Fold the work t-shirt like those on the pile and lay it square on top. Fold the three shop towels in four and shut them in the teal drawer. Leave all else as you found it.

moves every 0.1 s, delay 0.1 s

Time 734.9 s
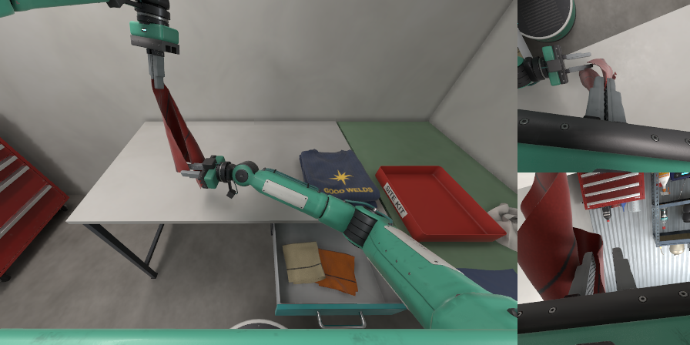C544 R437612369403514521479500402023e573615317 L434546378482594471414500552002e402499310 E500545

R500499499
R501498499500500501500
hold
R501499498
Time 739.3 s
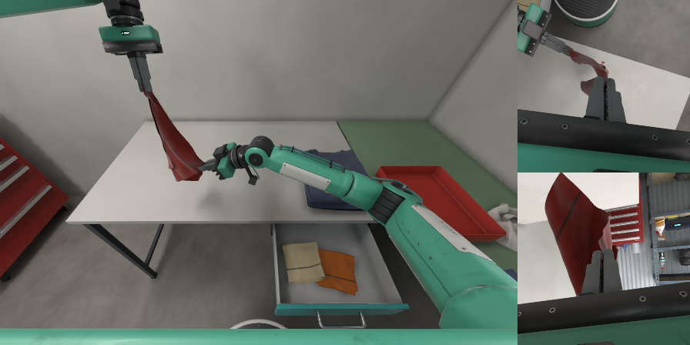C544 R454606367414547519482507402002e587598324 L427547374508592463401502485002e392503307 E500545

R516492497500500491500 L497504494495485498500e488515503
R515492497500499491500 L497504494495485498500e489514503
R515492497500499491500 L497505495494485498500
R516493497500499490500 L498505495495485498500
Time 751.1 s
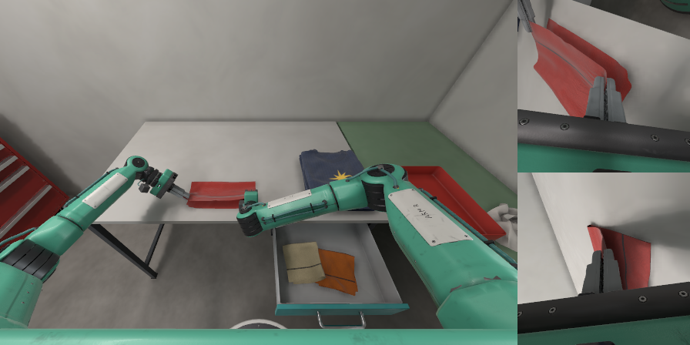C544 R494656376499551586501586449002e579589330 L427655372574567488433571479002e370608287 E500545

R501500498501500500500
hold
hold
R501503497 L501502497501501501500
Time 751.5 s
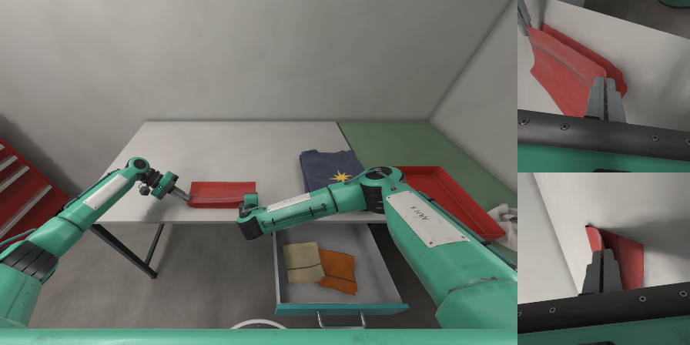C544 R494658375499550586501586450002e578590329 L427657372572568488431570483002e369609287 E500545

R501507495501500501500 L501506495503502502500
R501509494502501501500 L500508494503502502500
R501509494 L500508495502501502500
R501505496501500500500 L501505497502501502500
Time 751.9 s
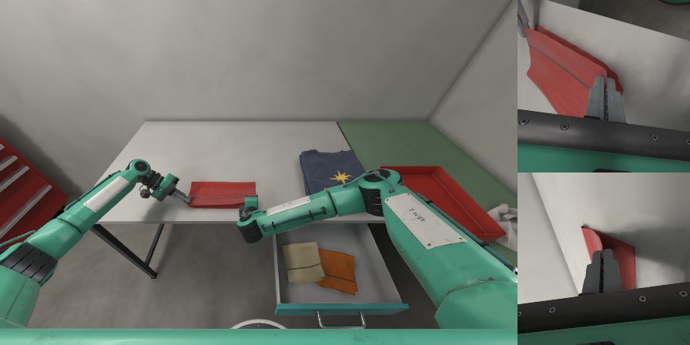C544 R494660374499549587500587451002e578593329 L427659370571570488429569486002e369609286 E500545

L501501498
hold
hold
hold
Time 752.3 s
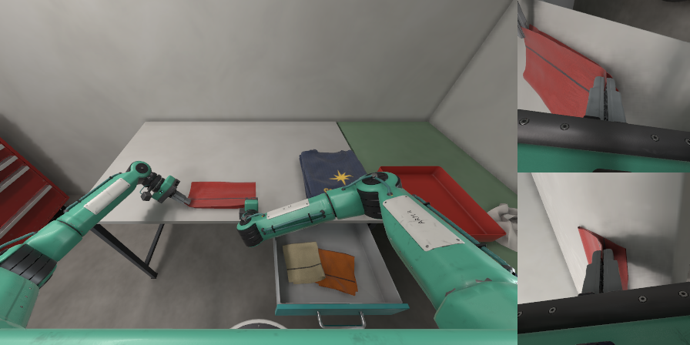C544 R494662373499549587500587451002e578594328 L427661370569571489428568488002e369609285 E500545

R501497501501500500512 L502497499499500500512
R501495501501500499500 L504495499499500499500
R501495498 L500496498
R501497492 L494498496
R501498487e499501500 L489498493
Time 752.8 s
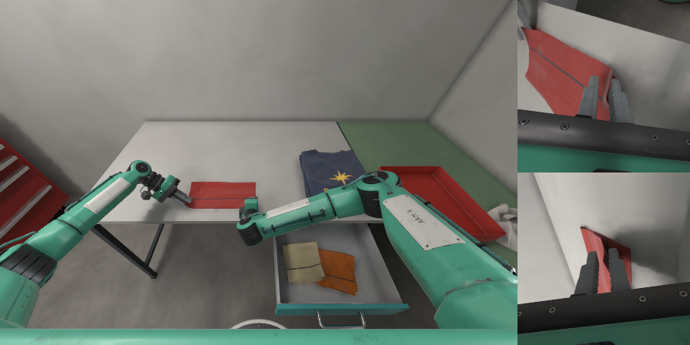C544 R494661373499548588501588452014e578594328 L427660369570570488429569487014e369609285 E500545

R501498483e498501500 L486498491
R501497478e499503499 L481497488
R501495474500500500506e500503499 L477494486500500500506
R501488472 L474486485e483486487
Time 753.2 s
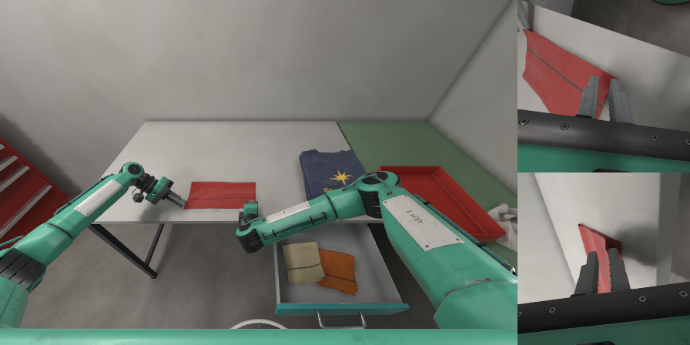C544 R494660366499548588501588452014e578594328 L421659366570570488429569487014e365608281 E500545

R501481473 L475480486
R501485483 L484484491
R501494494
L501499500
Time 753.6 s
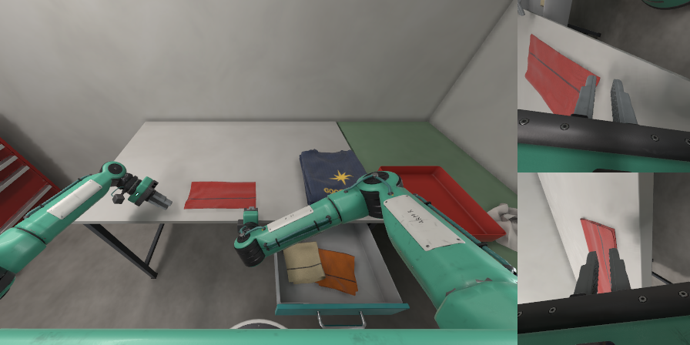C544 R494654357499548588501588452020e578594329 L411653361570570488429569487020e359602276 E500545

R501500500
hold
hold
R499495499499503502500 L500497498
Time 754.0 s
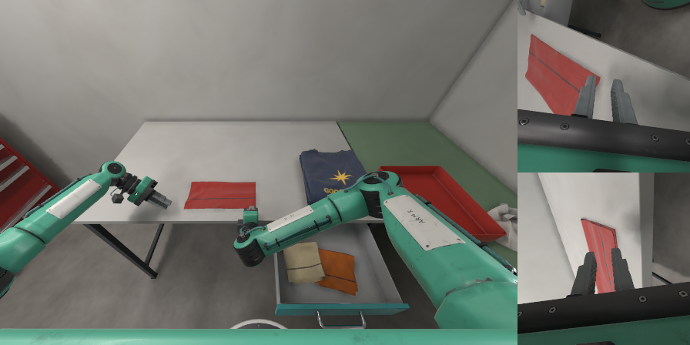C544 R494654356499548588501588452020e578594328 L411653361570570488429569487020e359602276 E500545

R498491499497505504504 L499495497500499500500
R496487500496507505500 L498494496499498500500
R495484501495509506503 L497492494498498500500
R493481502494511508500 L497490494498497500500
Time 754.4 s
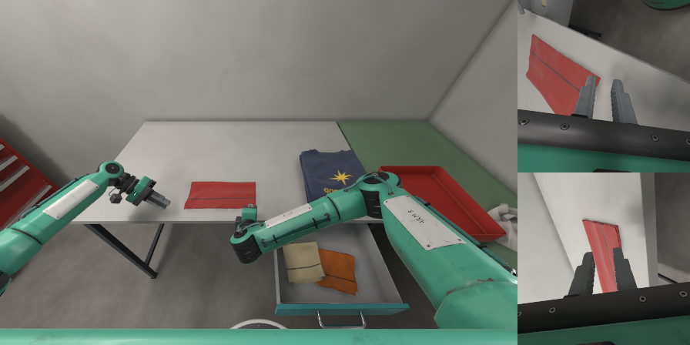C544 R493651357503551586494586449024e577594328 L410652360570570489429569485020e357601275 E500545

R492480502494513509504e490501501 L497490493498497500500
R491481503493514510500e488501501 L497490493497497500500
R490482504493513510503 L496489493497497499500
R491485505493513509500 L496489493498497499500
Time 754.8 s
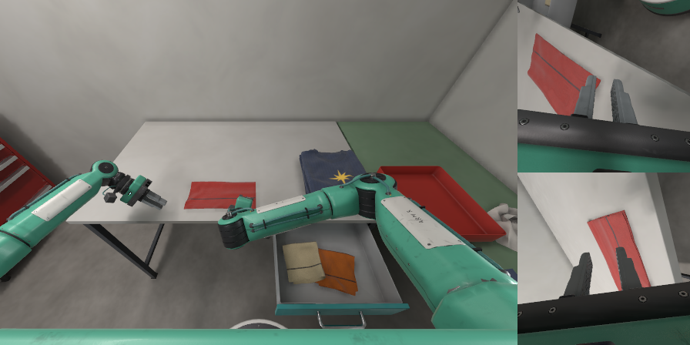C544 R489643358511560579473578444031e574595329 L409648358571570489430568480020e355599272 E500545

R491487505493514509503 L496489493498497500500
R490489505493514509500 L497489493497497500500
R490492505493513510503 L497489493497496499500
R490495506493513510500 L496489493498497499500
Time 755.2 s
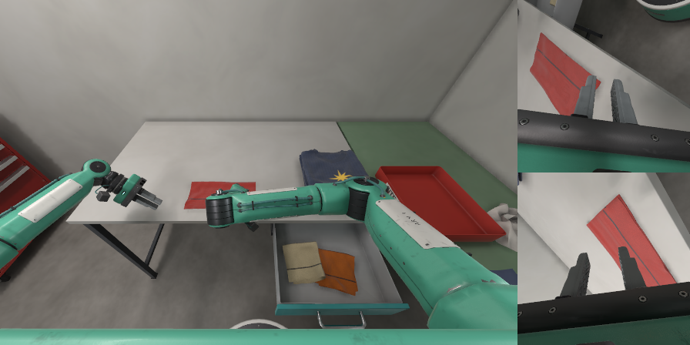C544 R485638361517570569451567444037e568598328 L407644355572569490431568474020e353596269 E500545

R490498506493513509503 L496489493498497500500
R489500507494513509500 L496489493497497500500
R488501508494513510500 L497489493497497499500
R488503511493514510500 L497489493498497499500
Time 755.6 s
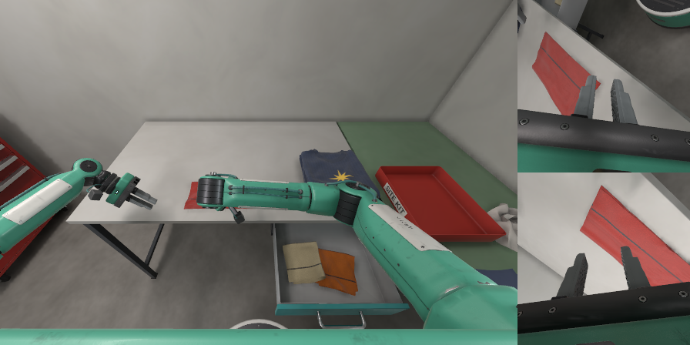C544 R480637364519580557432553449043e562601326 L405640353573568491433567468020e350593266 E500545

R487503513493513509504 L496489493498497500500
R487504514493513509500e481501498 L496489493497497500500
R487505516493513510500 L496489493497496499500
R487506517493513510500 L497489493498497499500
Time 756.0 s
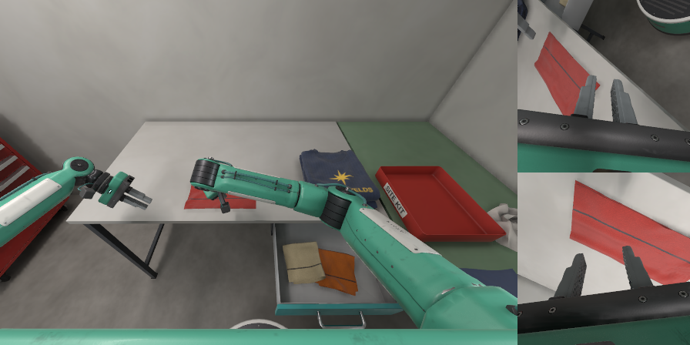C544 R474639369518588544416537460047e554603325 L403636350574567492435566462020e348590263 E500545

R487508516494513510504 L497489493498497500500
R487509515494513510500 L496489493497497500500
R487509515493513510503 L496489493497497499500
R488510514493513509500 L496489493498497499500
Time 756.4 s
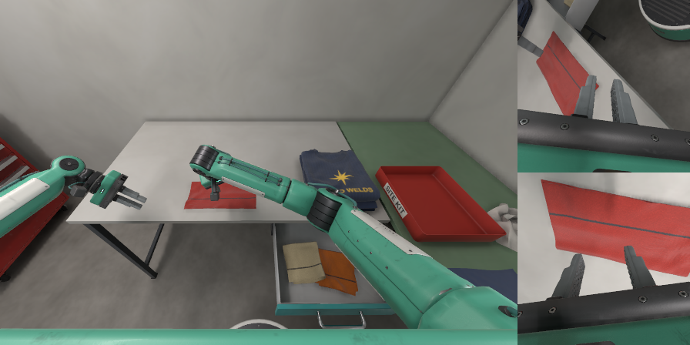C544 R468643377512594532405521475051e546604323 L401632348575566493438565456020e346586259 E500545

R489512512493514509500 L497489493498497500500
R490513509494513510500 L497489493497497500500
R491515508494512509500 L497489493497497500500
R494522506496508506500 L497490494498497499500
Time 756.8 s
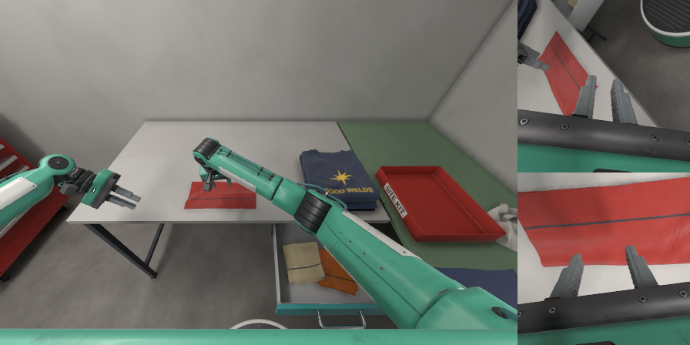C544 R463649382504598519400505493054e538604321 L399627345575565494441564451020e344582256 E500545

R495528504499503503503 L497491495499497499500
R498526502 L498493495499498500500
R499520501 L499495496499499500500
R500511500 L500497497499499500500
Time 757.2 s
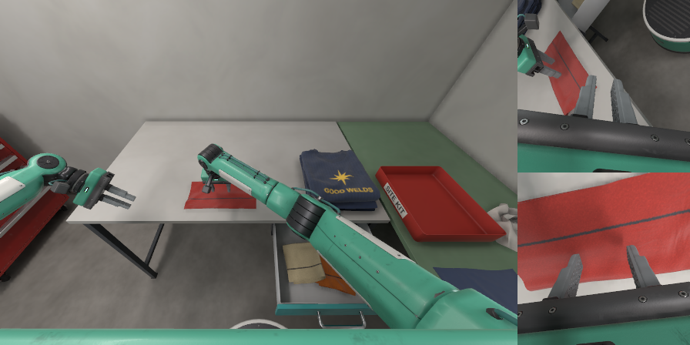C544 R460660385500599515400500501057e534606319 L398624343576565496443563447020e343579253 E500545

hold
hold
hold
hold
hold
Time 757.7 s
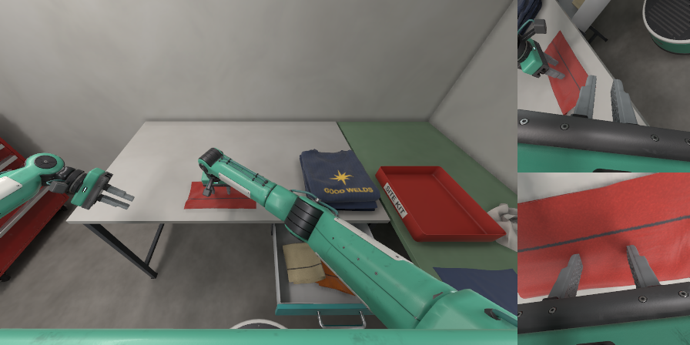C544 R460663385500599516400500500057e533606318 L397624343576565496444563446020e342578253 E500545

R502500499
R502503498
R503506498
R502507498
R502506499
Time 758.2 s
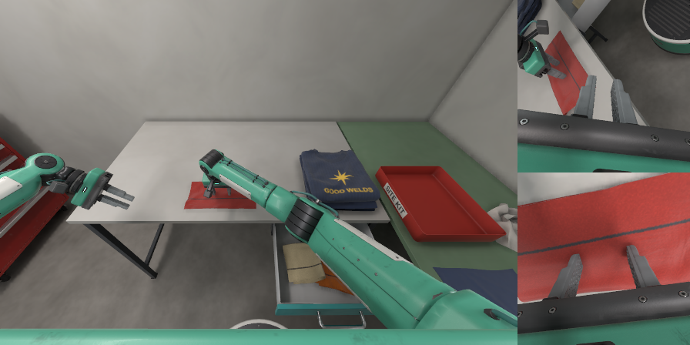C544 R461665385500599516400500500057e533607318 L397624343576565496444563446020e342578253 E500545

R501505499500500500497
R501504499
R501503499
hold
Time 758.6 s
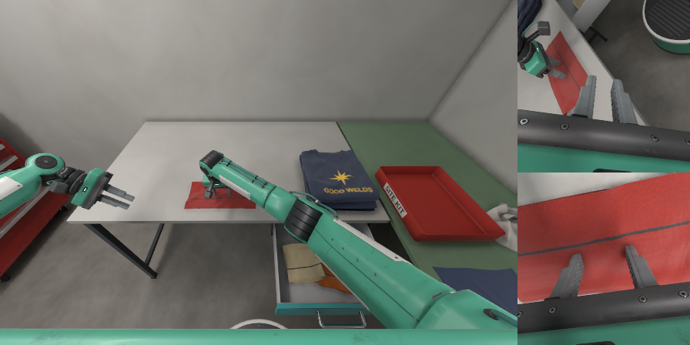C544 R460665385500599516400500500054e532607318 L397624343576565496444563446020e342578253 E500545

hold
hold
R502503499500500500494
R502502499
hold
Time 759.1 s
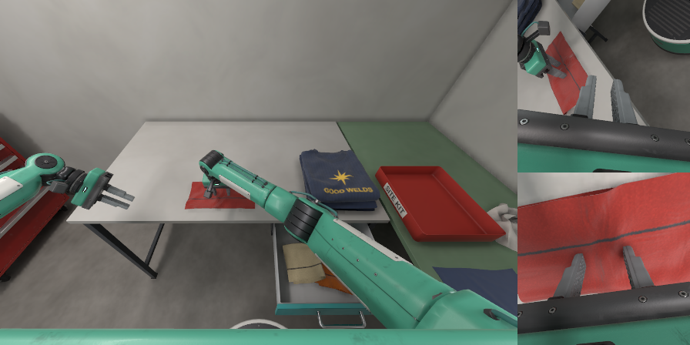C544 R460665385500599516400500500048e532607318 L397624343576565496444563446020e342578253 E500545

hold
R501502498500500501492
hold
R501503499
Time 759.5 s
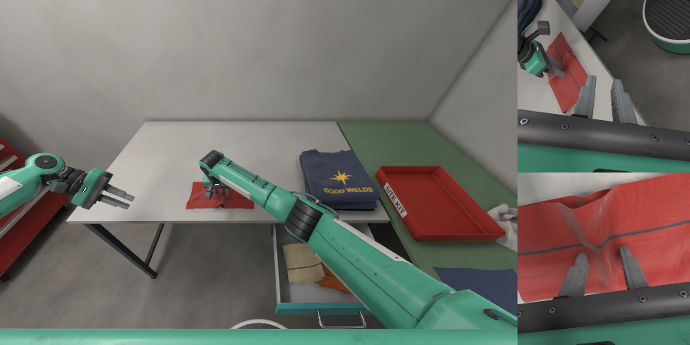C544 R460665385500599516400500500041e533607318 L397624343576565496444563446020e342578253 E500545

hold
R501502499500500500493
hold
hold
hold
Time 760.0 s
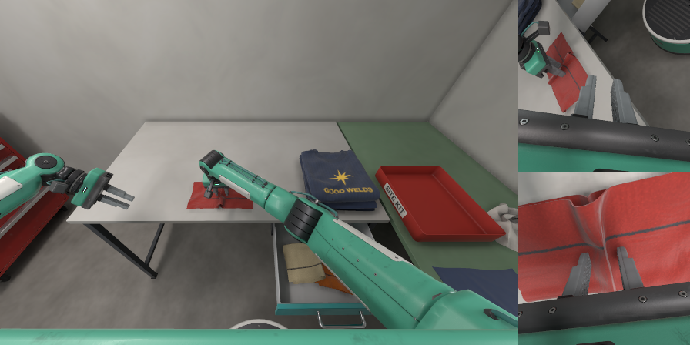C544 R460665385500599516400500500034e532607318 L397624343576565496444563446020e342578253 E500545

R501502498500501501493
hold
R502502499500500500500
hold
R501502498500500500492
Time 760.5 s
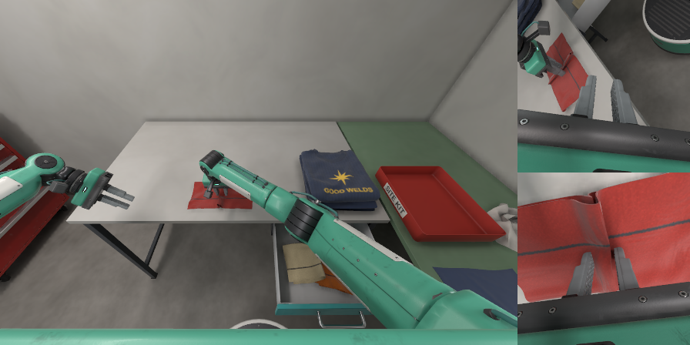C544 R460665385500599516400500500027e533607317 L397624343576565496444563446020e342578253 E500545

hold
hold
R501503499
R501502499500500500493
hold
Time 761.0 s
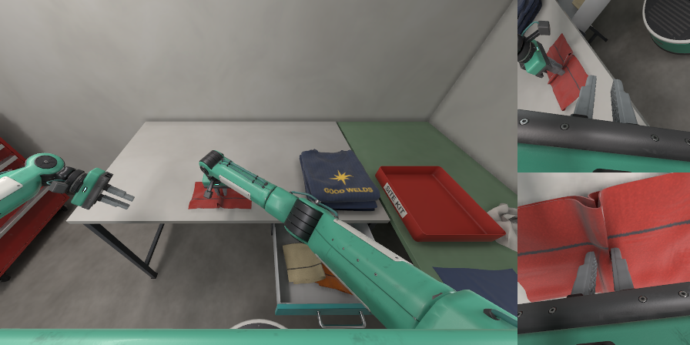C544 R460665385500599516400500500019e533607317 L397624343576565496444563446020e342578253 E500545

hold
hold
R501502498500500501494
R501503498500500501494
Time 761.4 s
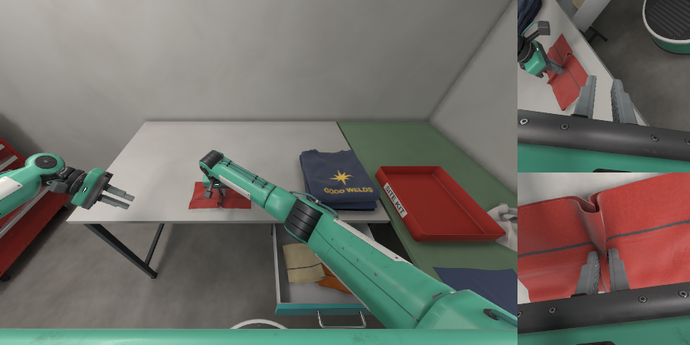C544 R460665385500599516400500500010e533607318 L397624343576565496444563446020e342578253 E500545

R501502498499500500495
R501502498499500500495
hold
hold
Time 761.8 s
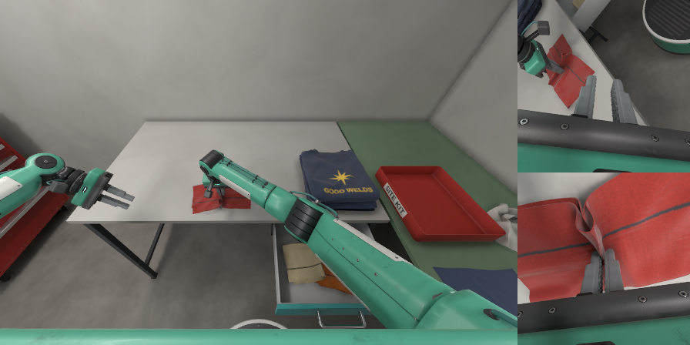C544 R460665385500599516400500500004e533607318 L397624343576565496444563446020e342578253 E500545

hold
R501502499500500500490
hold
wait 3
R501496498
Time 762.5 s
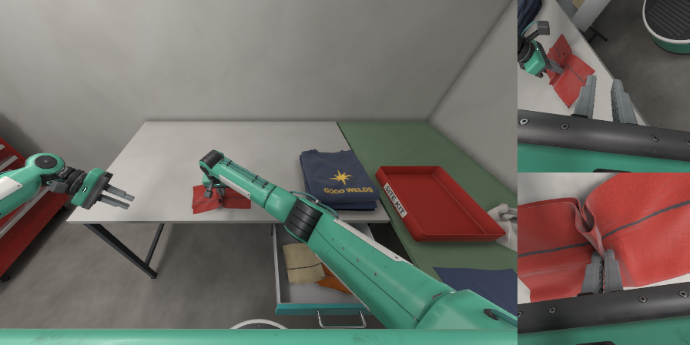C544 R460665385500599516400500500003e533607318 L397624343576565496444563446020e342578253 E500545

R501488498
R501479498
R501472497
R501466496499500500500
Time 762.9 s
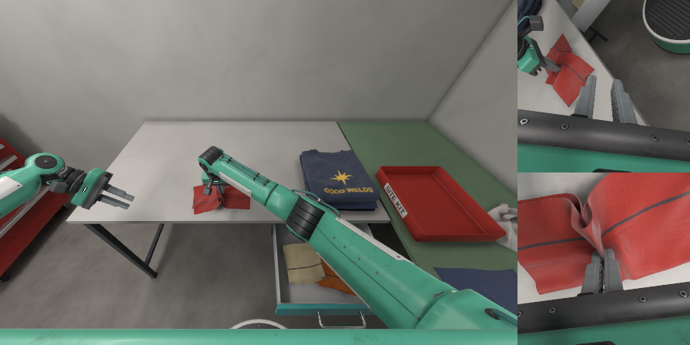C544 R461659385500599516400500500003e534606318 L397624343576565496444563446020e342578253 E500545

R502462496498500500500
R502460495497499500500
R503462494497499500500
R502475495
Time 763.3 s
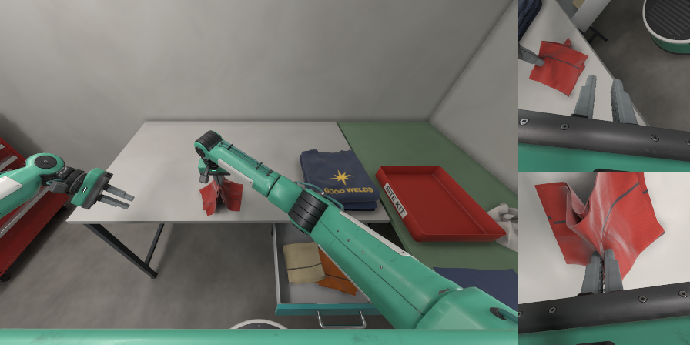C544 R461643383500599513400500499003e535603321 L397624343576565496444563446020e342578253 E500545

hold
hold
hold
hold
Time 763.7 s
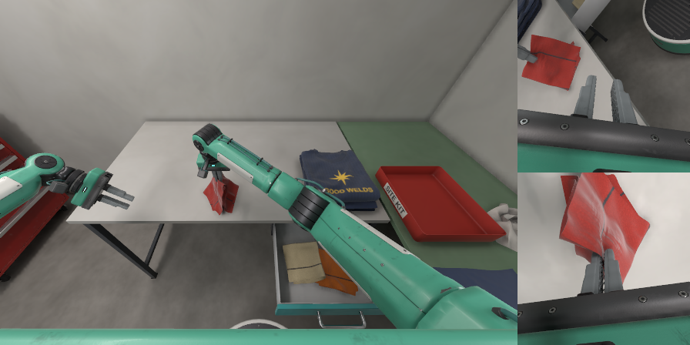C544 R461639383500599512400500499003e535601322 L397624343576565496444563446020e342578253 E500545

hold
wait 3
R503481495499500500500e503489506
R506463489497500500500e510479513
R508458483496500500500e515475515
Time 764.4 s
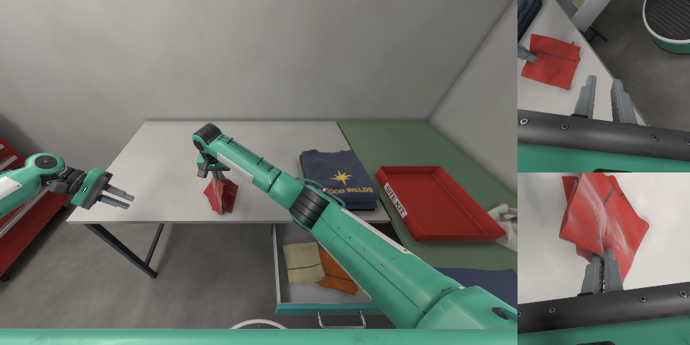C544 R461637382500599511400500499003e536599323 L397624343576565496444563446020e342578253 E500545

R510466477496500500500e519478514
R515478472497500500500e526485512
R521490468497500500500e534492509
R527497467497500500500e538495507
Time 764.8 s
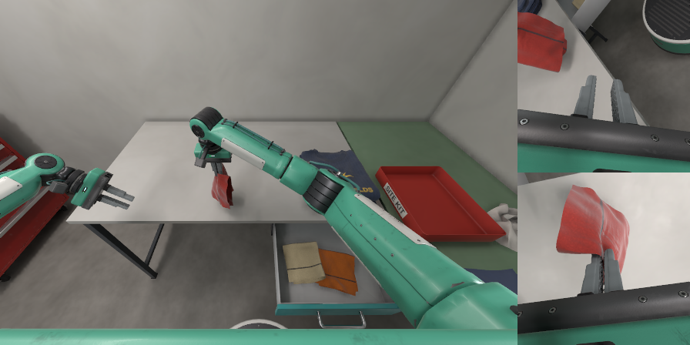C544 R465623373500600507400500499003e546591329 L397624343576565496444563446020e342578253 E500545

R530500468497500500500e540493506
R531502469e541490505
R531502470498500500500e542486504
R532502471e540482503
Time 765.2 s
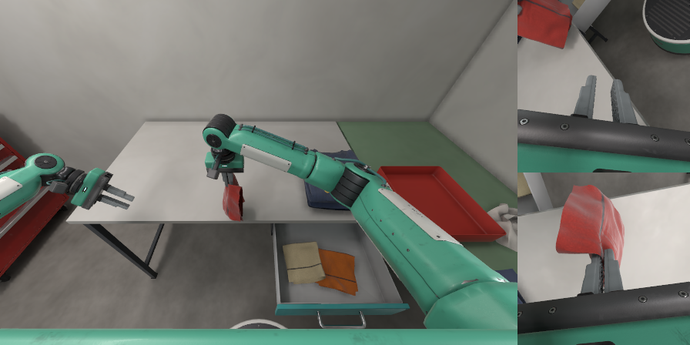C544 R477622360500600504400500499003e564588332 L397624343576565496444563446020e342578253 E500545

R534502472498500500500e539487500
R534503473498500500500e535499495
R535503474498500500500e534506492
R535503476e533507490
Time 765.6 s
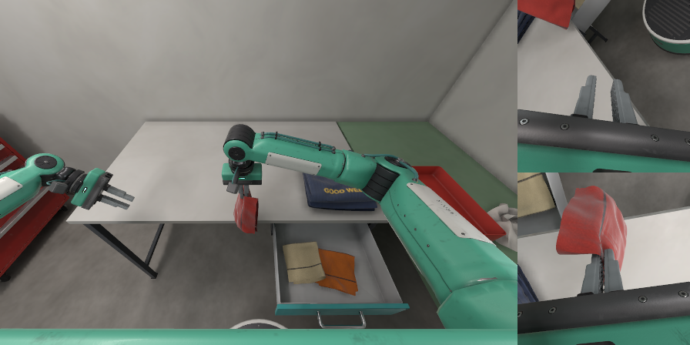C544 R490624349500600503400500499003e581584331 L397624343576565496444563446020e342578253 E500545

R535504477e533506489
R535504477498500500500
R536506478
R536508481
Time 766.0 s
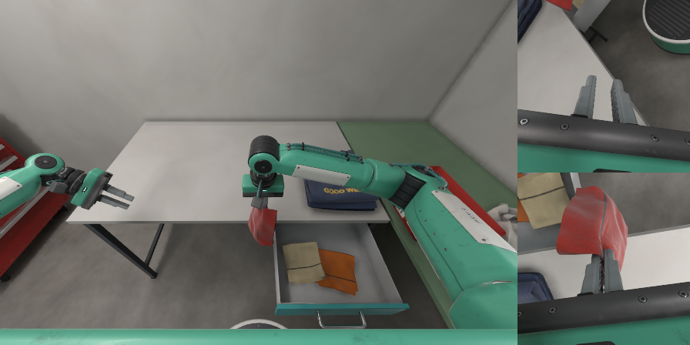C544 R505625339499600501400499499003e596586326 L397624343576565496444563446020e342578253 E500545

R536512482
R535515483
R534518483
R533519485
